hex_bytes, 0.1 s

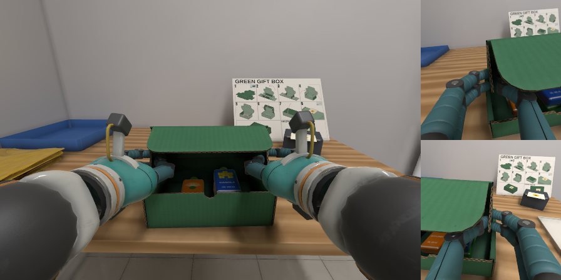R 104 142 319, -9 21 97, 99 -9 11, 0, tips 0 -9 145, 12 7 146, -12 6 146. L -106 145 316, 8 21 97, 99 12 -11, 0, tips 0 8 145, 12 -9 147, -12 -7 146. Base. Head 0 18. Camera 260, 0 31 95, 100 0 0

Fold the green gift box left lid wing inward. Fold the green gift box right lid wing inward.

7E97FF7E7800800800FFF8007E580180081B80180081C802800800800800800800FFF800800800800800800800800800800800800800800
